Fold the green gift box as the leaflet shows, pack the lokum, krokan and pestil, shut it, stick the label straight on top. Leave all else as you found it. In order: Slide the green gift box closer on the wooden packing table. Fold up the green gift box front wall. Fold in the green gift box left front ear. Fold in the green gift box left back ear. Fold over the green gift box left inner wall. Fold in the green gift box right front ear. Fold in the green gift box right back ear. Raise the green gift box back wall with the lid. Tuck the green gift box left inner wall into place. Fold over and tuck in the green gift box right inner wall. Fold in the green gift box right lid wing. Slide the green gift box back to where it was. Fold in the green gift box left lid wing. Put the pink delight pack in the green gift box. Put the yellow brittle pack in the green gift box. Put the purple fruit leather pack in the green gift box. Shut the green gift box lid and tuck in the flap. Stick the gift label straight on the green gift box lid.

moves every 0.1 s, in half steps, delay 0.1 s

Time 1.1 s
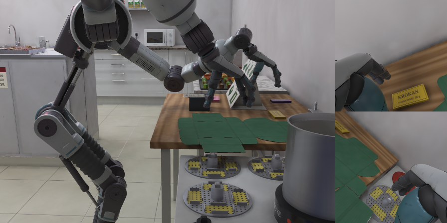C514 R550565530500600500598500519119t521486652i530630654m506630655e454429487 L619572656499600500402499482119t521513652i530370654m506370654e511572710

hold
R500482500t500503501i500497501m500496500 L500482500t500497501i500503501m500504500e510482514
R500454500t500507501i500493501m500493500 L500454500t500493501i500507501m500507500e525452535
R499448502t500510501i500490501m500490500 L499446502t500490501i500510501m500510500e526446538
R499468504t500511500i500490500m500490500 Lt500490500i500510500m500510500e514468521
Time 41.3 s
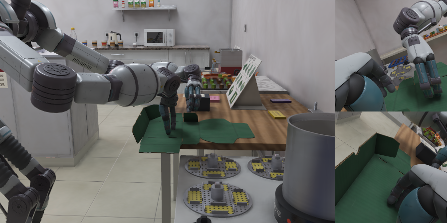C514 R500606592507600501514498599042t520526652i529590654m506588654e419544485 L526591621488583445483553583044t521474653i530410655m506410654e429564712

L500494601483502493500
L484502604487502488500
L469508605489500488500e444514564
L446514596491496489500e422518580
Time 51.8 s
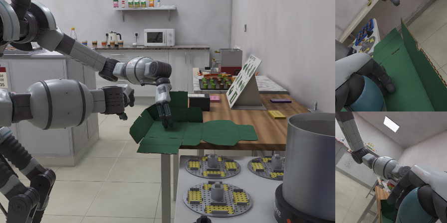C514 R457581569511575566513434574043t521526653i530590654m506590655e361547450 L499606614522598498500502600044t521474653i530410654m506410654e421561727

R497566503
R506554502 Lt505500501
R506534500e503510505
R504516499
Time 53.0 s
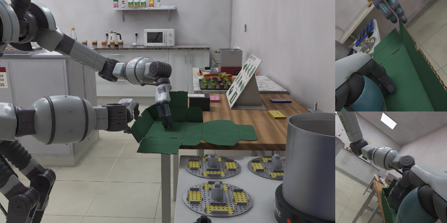C514 R464593569513574566515433573043t522526653i530590654m506590655e364555455 L499606614522598497500503600044t521474653i530410655m506410654e421562727

R561490500500492500500e553508523 Lt506499501
R560494515499492502500e558514529
R559494525499492502500t499500501e561514534
R554498536500496506500e560514536
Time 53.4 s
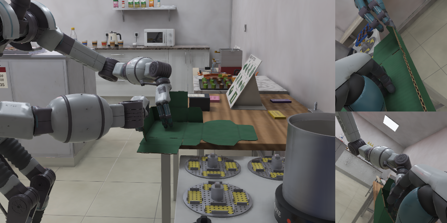C514 R476591570510574566511433573045t522525653i530590654m506590655e377558462 L499606614521598498500502600044t521474653i530411655m506410654e421561727

R549504543500498513500t499502500e556514536
R539506550501500515500t499502500e550512533
R529506553503502516500e543510530 Li500497500
R517508554501502515500t499502500 L501536503
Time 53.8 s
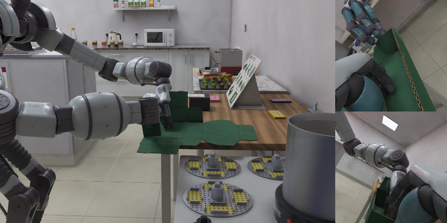C514 R483590578503574567514433573044t522525654i530590654m506590655e386560467 L499606614521598498500502600044t521474653i530411655m506410654e421561727

R505510550501500515500
R496514545502500513500t500502499
R492520539503502511500t500502499 Li500498501
R487520534502502507500 Lt507500501
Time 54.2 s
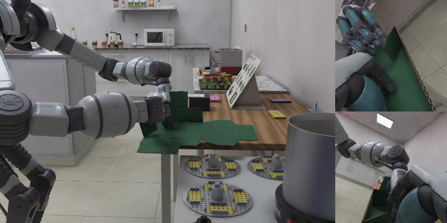C514 R484591588496573568521434572043t520526654i530590654m506590655e391562472 L499606614522598498500502600044t521473653i530410654m506410654e421561727

R486516525t501501500
R492510512t501500500 Li500498501
R501506503 Lt507500500
R516496484499500497500e506488495 Lt507501500
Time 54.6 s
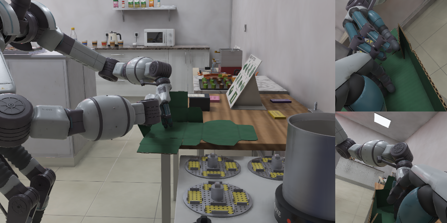C514 R481594593494573568524434572041t521527653i530590654m506589654e390564473 L499606614521598498500502600043t521473653i530410655m506410654e421561727

R527488467499498496500t501499500e505484491
R526484450499500491500e497482484 Li500498500
R516490442498500487500t502499500e483488480
R501494437497500482500t501499500e469488473 Lt507500501
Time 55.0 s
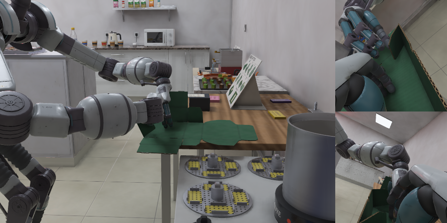C514 R484591586498573568520434572042t521527653i530590654m506590655e389561470 L499606614521598497500503600044t521474653i530410655m506410654e421562727

R497500436497500482500e465488472
R517504432495500488500e483486482
R547508425492500493500t499500500e508486494
R570510419491498495500e529484507
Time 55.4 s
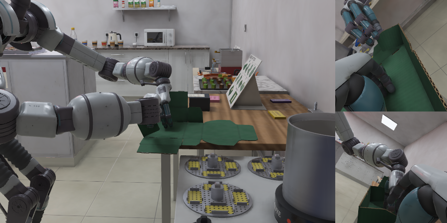C514 R484590574505575566514434574043t522526653i530590654m506590655e385559466 L499606614522598498500502600044t521474653i530410654m506410654e421561727

R578514420491498495500e538486514 Lt508500501
R589516430493500496500e552490527
R598524443494500498500e566498542 Li500499501
R606530458e578500558
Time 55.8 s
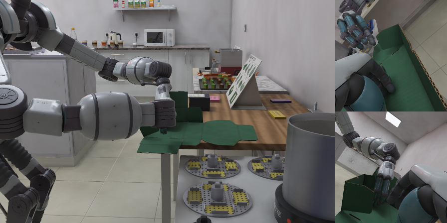C514 R501593557508578562510437577043t521526653i530590654m506590655e395557472 L499606614522598498500502600044t521474653i530410654m506410654e421561727

R602532469e582498566
R575536482
R543536490
R518528497
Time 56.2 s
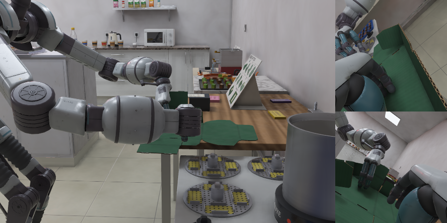C514 R517597552508578562510437577043t521526653i530590654m506590655e407557481 L499606614521598497500503600044t521474653i530410655m506410654e421561727

hold
Li500498500
hold
hold
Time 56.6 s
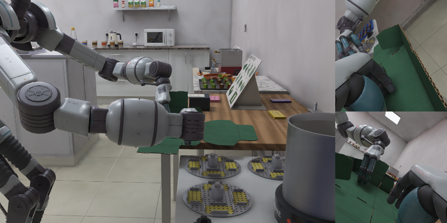C514 R519600551508578561510438578043t521526653i530590654m506590655e408558483 L499606614522598498500502600044t521474653i530410655m506410654e421561727

hold
hold
R506506500
R506508500 Li499498500
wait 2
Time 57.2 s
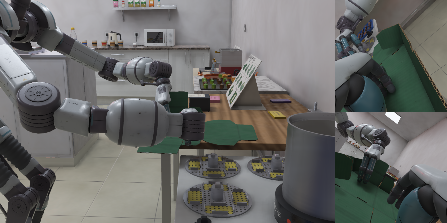C514 R519601551508579561510438578043t521526653i530590654m506590655e408558484 L499606614522598498500502600044t521474653i530410654m506410654e421561727

hold
R504520499497502501500 Li500499501
R506536500
R506546508
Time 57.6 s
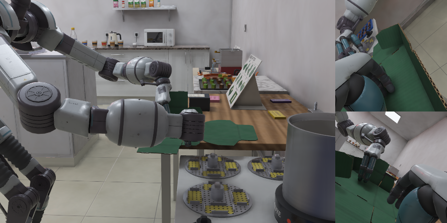C514 R519602551509579561511439578043t521526653i530590654m506590655e408558484 L499606614522598498500502600044t521474653i529410654m506410654e421561727

R508544515
R510534528
R511522533e507506513 Li501499501
R507502530 Li501499500
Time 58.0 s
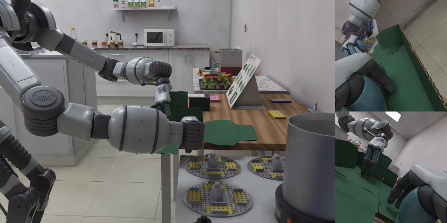C514 R520610556509579561511439578043t521526653i530590654m506590655e410561488 L499606614522598498500502600044t521474653i529410655m506410654e421561727

R507486519
R505472510
R506468506499502502500 Lt508501501
R510462507499508510500
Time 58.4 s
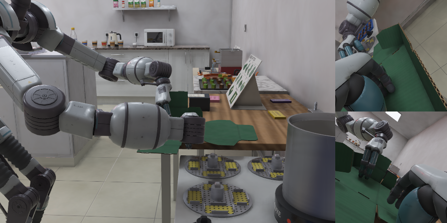C514 R520605558509579560511439579044t521526653i530590654m506590655e410561488 L499606614522598498500502600044t522474653i530410654m506410654e421561727

R515458513500514519500
R517456524499516523500e503472484
R518460535499516523500t501501501e508472488
R520464544500514519500e512478495
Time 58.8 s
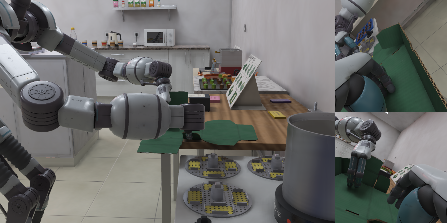C514 R523595563503581559527443577044t521525653i530590654m506590655e411555484 L499606614522598498500502600044t522474653i530410654m506410654e421561727

R516478549501512515500 Lt507501501i500499501
R515486551
R514492548
R512500548t501502499
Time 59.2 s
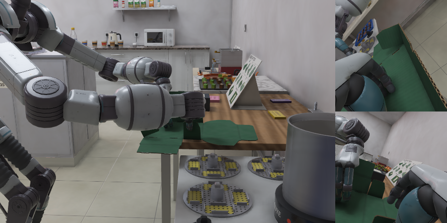C514 R525591573501581559535444575044t521525654i530590654m506590655e413554486 L499606614522598498500502600044t522474654i530410655m506410654e421561727

R512510548t500503499
R510520547496500501500e517500520 Lt507501500
R513526546491500501500e519492519
R511530545484500503500
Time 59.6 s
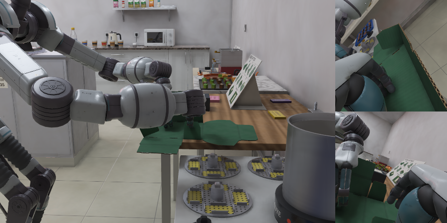C514 R526593582501582557535447577043t522527653i530590654m506590655e417554490 L499606614522598497500503600044t522475653i530411655m506410654e421561727

R510540543478500503500 Li500498500
R510542535476500503500 Lt507500501
R509540526478500503500
R508526513485502501500t500500499
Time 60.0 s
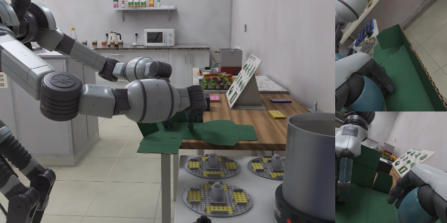C514 R527600589498590544536459584042t521527653i530590654m506590655e422551494 L499606614522598498500502600044t522474653i530410655m506410654e421561727

Rt500499500
hold
hold
R502494492506500500500t500494500i500504500m500503500 Li501499500
R501478484513500500500t500489500i500507500m500507500
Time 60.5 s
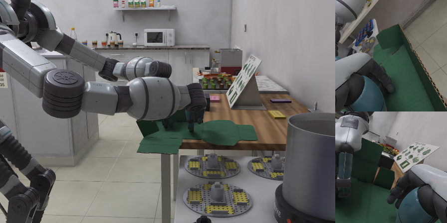C514 R527601589499591541537462585042t522528653i530590655m506590655e422550494 L499606614522598498500502600044t521474653i530410655m506410654e421561727

R498462466520500498500t500484500i500510500m500510500e478506476
R497456451524498497500t500482500i500511500m500511500e471508472
R494462433528500496500t500482499i500511500m500511500e464518468 Lt506501501
R493474424530500499500t500491500i500510500m500510500
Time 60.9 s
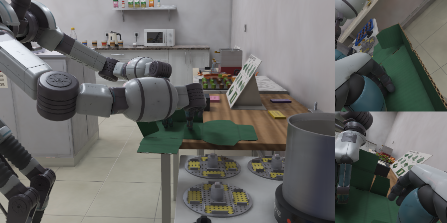C514 R526592582501585553535450579073t522509653i530602655m506602655e417552488 L499606614522598498500502600044t522474653i530410654m506410654e421561727

R495484431524506510500t500499500 Li500500501
R497494449518510522500
R496500461515514532500 L499536497
R496502461516514535500 L498538493
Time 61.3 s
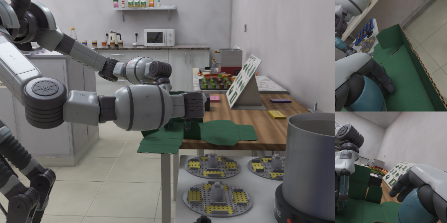C514 R524588571498576565542442570085t521504653i530610655m506610655e412555485 L499606614522598498500502600044t522474653i530411655m506410654e421561727

R495502456516516535500 L497538489497500503500
R496502459516516535500e478496476 L499538485
R496502461516516535500e478500478 L497540484t507497500i501496501
R497502463516516535500e475512486 L497540484t507495500i501494501
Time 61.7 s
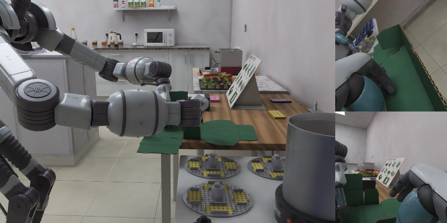C514 R521587563487566574564448557085t522505653i530610655m506610655e407555480 L499606612521598499499501600047t521479654i530415654m506410654e422562726

R499506470516516535500e476518490 L495540482t507492500i501491501
R503504478516516535500e482512492 L496540480t507489500i501489502
R507504483516516535500e484518497 L494542479t508486499i501488502
R509506490516516535500e485520501 L494542479t504488499i500494501m500501500
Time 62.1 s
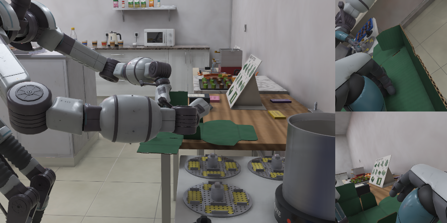C514 R520586558482553583581460544085t522505653i530610655m506610655e402558478 L499606610522598499500501600051t520484654i530416654m506410654e423562724

R510508495516516535500 L495544482t502487498i500499500m500502499
R513504498514516534500 L497544484
R513508500514514534500e487514500 Lt502484498i501500500m500502499
R513506500517516533500e485518500 Lt503478498i501502501m500503500
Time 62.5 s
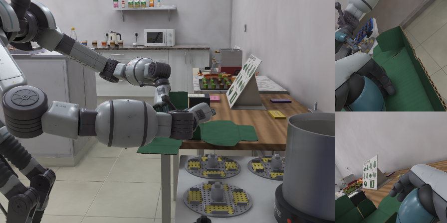C514 R521585557480539590592477531085t522505653i530610655m506610655e400560478 L498607608522598499499501600050t519485653i529418653m506412654e424562723

R511508499516516535500e485512495 L498542493t504474497i501504500m500504500
R509504497514516534500e487498488
R509506499514516534500e489496488 Lt505485498i500499501m500501500
R510506501517516533500e486504491 Lt505492499i501495501m500498500
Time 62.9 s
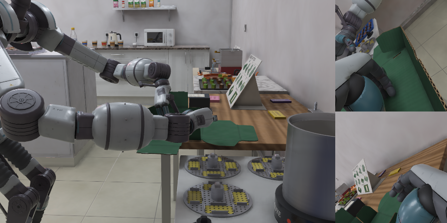C514 R523585557482526595598494521085t522505653i530610655m506610655e398561477 L498607607522598498499502600033t517471652i529421652m506415654e423563723

R510506501516516535500e485510495 Lt505496500i501494502m500497500
R511506499516516535500 Lt505498501i501493502
R509504497514516534500 Lt505500501i501493502m500498500
R509506499514516534500 Lt505501501i501492502
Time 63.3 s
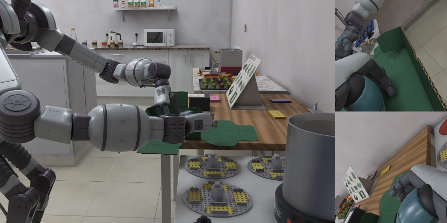C514 R524584558489510599598518509085t522505653i530610655m506610655e395562475 L498607607522598497499503600033t516469652i529420652m506413654e423563723

R508504501514516534500 Lt505502501m500498500
R508506502516516535500 Li501491503m500499501
R508506501516516535500 Lt505503502m500499501
R510508509515516532500
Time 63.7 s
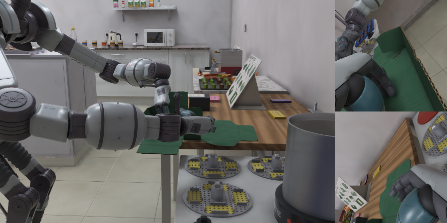C514 R525584558499498600591541502085t522505653i530610655m506610655e393559471 L498607607522598497499503600034t516470652i529421652m506411654e423563723

R512516535512512527500e511484497
R514528557509508519500e522494511 Lt505503501i501490502
R512532562505504512500
R510526547
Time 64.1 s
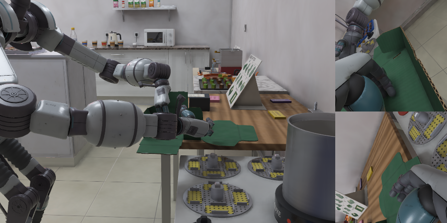C514 R527586566507490599583555500085t522505653i530610655m506610655e396557473 L498607607522598498499503600034t516470652i529421652m506411655e423563723

R509514526
hold
hold
hold
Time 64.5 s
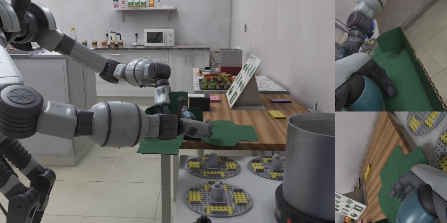C514 R528588570508490599583556499085t522505653i530610655m506610655e397558474 L498607607522598498499503600035t516470652i529420652m506411655e423563723

R504506499
R502506501i500501500m500501500
R497508503
R489508507499502502500
R482508509
R482504511500502500500
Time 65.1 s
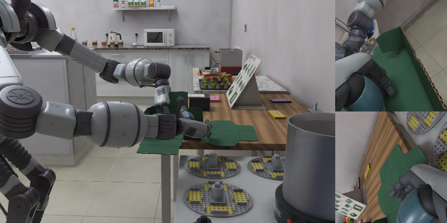C514 R525589572508490599582557498085t522505653i530611655m506611655e396558473 L498607607522598498499503600035t516470652i529420652m506411655e423563723

R486504506
R488498505501500498500
R487492502499500496500
R480486504499500491500
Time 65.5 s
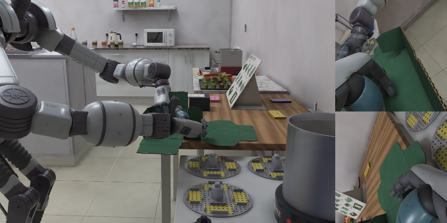C514 R522588573509490599583556498086t522505653i530611655m506612655e394558471 L498607607522598498499503600035t516470652i529420652m506411655e423563723

R473484504499500485500
R467484506497500482500
R462486509498498480500m499497500
R457486510498498480500m499495500
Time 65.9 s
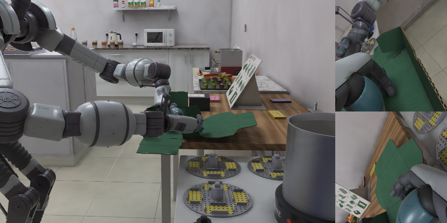C514 R516584574508492599589545496087t522505653i530611655m507615654e387561469 L498607607522598498499503600035t516470652i529420652m506411655e423563723

R453494510498500480500e452526491
R449498509498500480500m498494500e449530494
R448506511498500479500m498494500e444542503
R450514512498500480500e442552511
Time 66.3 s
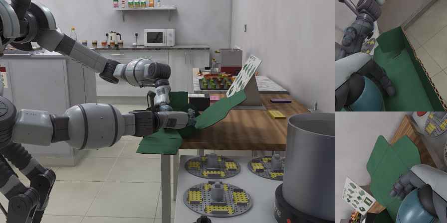C514 R506581575506493600595531496086t522505653i530611655m507613654e377567468 L498607607522598498499503600035t516470652i529420652m506411655e423563723

R452520512500500481500m498495500e442554517
R453524508499498483500e443556522
R457530510501498484500e443558528
R462534507500500485500m497498501e446556531
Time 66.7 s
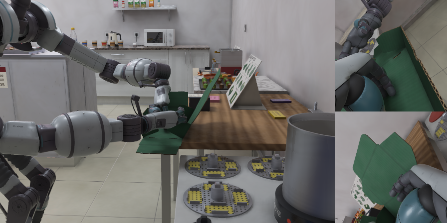C514 R496583577505495600599515496084t522505653i530611655m507609654e366577472 L498607607522598497499503600035t516470652i529420652m506411655e423563723

R469536505502500488500e452552533
R478538503501500490500m497500501e459550535
R486540504500500487500m497501500
R492538504500500487500m496503500
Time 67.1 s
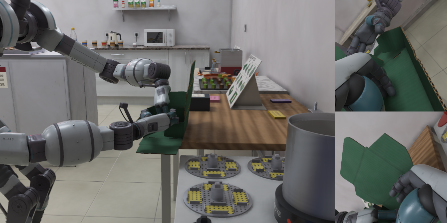C514 R490586578505496600600503496083t522505653i530611655m507607655e359585476 L498607607522598497499503600034t516470652i529420652m506411655e423563723

R499534502500498487500
R504530499502498492500m495504499
Rt498499500m495504499
Rt494499500m495504499
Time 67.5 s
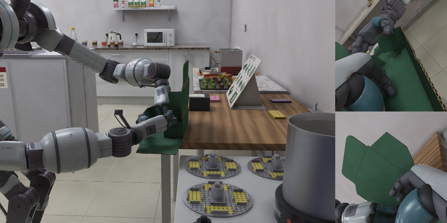C514 R488589578504498600599491496084t526505653i530611655m507609655e355593484 L498607607522597497499503600034t516470652i529420652m506411655e423563723

Rt492499500
Rt491499500m495503499
R509524497503500505500t493503500i500498500m497499500
R509524499501500503500t495507500i500495500m499495500
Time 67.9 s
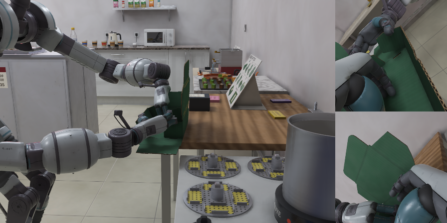C514 R488589579504498600599490496086t526504654i530611655m507611654e355593484 L498607607522597497499503600034t516470652i529420652m506411655e423563723

R509522499500498500500t495510500i500492500m499491500
R511522499501496498500t494510499i500490500m499490500
R513520498503496499500t493509499i500489500m498489500
R513520500503496499500t493509499i500489500m499488500
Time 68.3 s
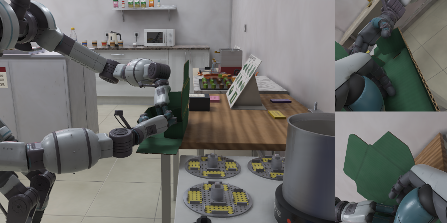C514 R489590578502500600599488498064t529516654i530601655m507601654e357593485 L498607607522598497499503600034t516470652i529420652m506411655e423563723

R513520500503496497500t493502500i500497500m499499500
R510520501504496495500t494514498i500490499m499495499
R510520501504496495500t495525495i499483497m499491498
R511522499502496494500t496527493i499480496m499488497
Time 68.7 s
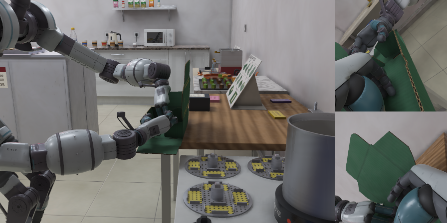C514 R490590578500500600599484500041t528530652i530589654m507594654e358595488 L498607607522598497499503600034t516470652i529420652m506411655e423563723

R513520500501496492500t496517495m499489498
R511518499t496501500i500499500m499496500
Rt495490504i501507502m499501501
Rt494486504i501510502m499503501
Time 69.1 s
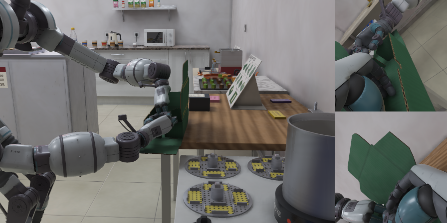C514 R491591578498501600598479502010t528549648i529575651m507584653e359596490 L498607607522598497499503600034t516470652i529420652m506411655e423563723

Rt494485503i500508502m499503501
Rt494486503i500506502m499502501
Rt494487503i500504501m499502501
Rt494488502i500503500
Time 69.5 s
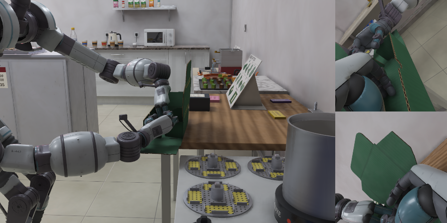C514 R491590578498501600598479502025t528541651i530585654m507588654e360596490 L498607607522598497499503600034t516470652i529420652m506411655e423563723

Rt494489501
Rt493490501i500502500m499500500
hold
Rt492491501m499500500 L499538497
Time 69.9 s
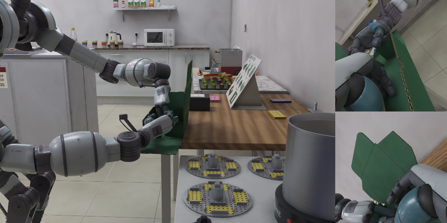C514 R491590578498501600598479503033t529536652i530588654m507590654e360596490 L498607607522598497499503600034t516470652i529420652m506411655e423563723

L499526497t505504502i501490503m500499500
Ri500501500m499500500 L498508499t505506502i501488503m500498500
L496472499i501488503m500497500
Rt492491501 L496434501t505506501i500489502
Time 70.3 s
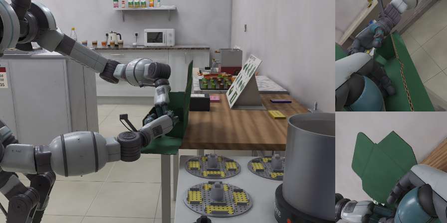C514 R492590578498501600598479503034t529535652i530590654m507590654e360596490 L497606607520598497500503600044t520474653i530411655m506409655e423563723

L498400506496502501500i500496500
L499396516493504502500e511456525
L504400535489510501500
L507406550485514501500
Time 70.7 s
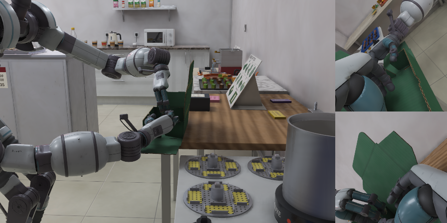C514 R492590578498501600598479503036t529534653i530590654m507590654e360596490 L497585610521598492503507600049t522477653i530407655m506407655e425555728

L509414564480516504500i500501500
L511422571479516506500
L518442583479514506500
L522464595479512508500
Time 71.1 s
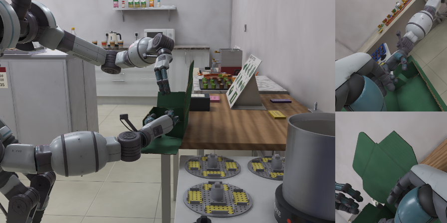C514 R492590578498501600598479503036t529534653i530590654m507590654e360596490 L498568623517596477513521597049t522477653i530408655m506407655e421551736

L525490607479510512500
L528504612481508513500e469500532
L528512612483506514500e473500527
L528516612483506514500e477502520
